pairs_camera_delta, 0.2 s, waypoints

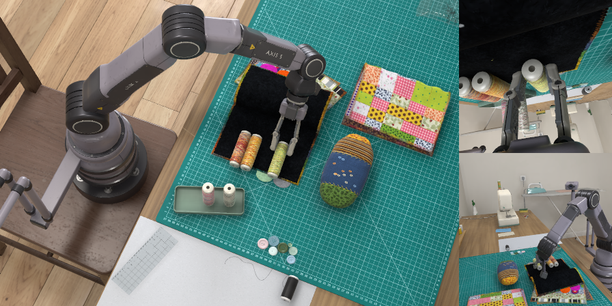R 116 -17 1665, -22 86 47, 94 31 -14, 24. Camera 1550, 0 -40 -92

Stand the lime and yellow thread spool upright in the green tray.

position x=-5 y=-15 z=-40 rotation rx=+2.8 ry=+9.0 rz=-0.1 grip=-9
